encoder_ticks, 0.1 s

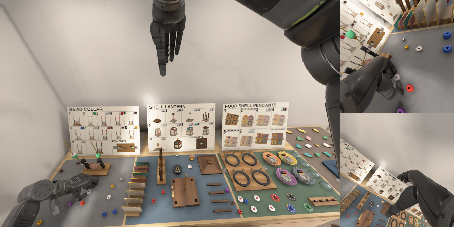R joints 128 14 -79 83 -91 102 -112, 436 -1 579, 0 0 -100, 100 0 0, 96, tips 15 -12 123, 21 106 124, 4 106 125, -13 107 122, -28 104 102. L joints -9 35 12 98 63 -67 -47, 362 380 -5, 0 0 -100, -79 61 0, 14, tips 17 -26 106, 17 -67 107, 7 -43 74, -10 -41 66, -21 -39 60. Torso joints 349. Base. Head -3 36. Camera 82 -3 676, 80 -4 -60, -5 -100 0
3504,2211,1155,2989,1013,3205,777,96,15,-12,123,21,106,124,4,106,125,-13,107,122,-28,104,102,1945,2449,2187,3163,2762,1282,1511,14,17,-26,106,17,-67,107,7,-43,74,-10,-41,66,-21,-39,60,349,0,0,2048,2014,2463

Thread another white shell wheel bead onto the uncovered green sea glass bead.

3505,2210,1155,2987,1013,3205,776,96,15,-12,123,21,106,124,4,106,125,-13,107,122,-28,104,102,1947,2443,2192,3163,2757,1275,1508,15,17,-26,107,17,-68,108,7,-43,73,-10,-41,67,-21,-39,59,348,0,0,2048,2014,2463
